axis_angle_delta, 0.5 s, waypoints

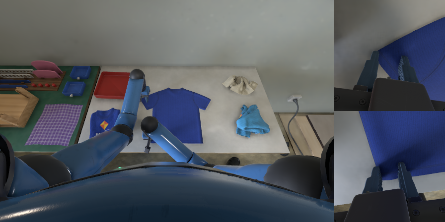R 315 74 14, 0 0 -100, -1 -100 0, 30. L 587 155 16, 1 0 -100, -19 -98 0, 36. Base. Camera 94 0 784, 47 0 -88, 1 -100 0

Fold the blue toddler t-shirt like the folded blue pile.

right position: 0.0 0.0 -0.2; rotation: 0.87 -0.50 0.04 0.3
left position: 0.0 0.0 -0.5
base: 0.0 0.0 0.0
